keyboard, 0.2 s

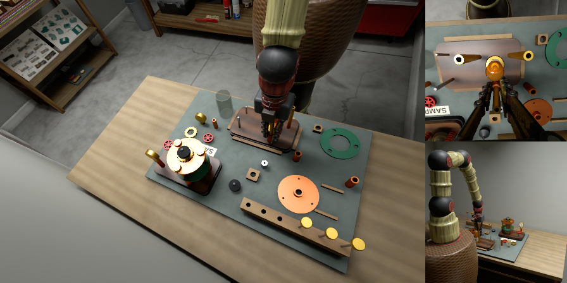R 81 583 346, 1 100 -1, 89 -1 -46, 19. Base. Camera 668, -16 85 50, 98 19 0

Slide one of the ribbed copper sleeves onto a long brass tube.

> f1 z17
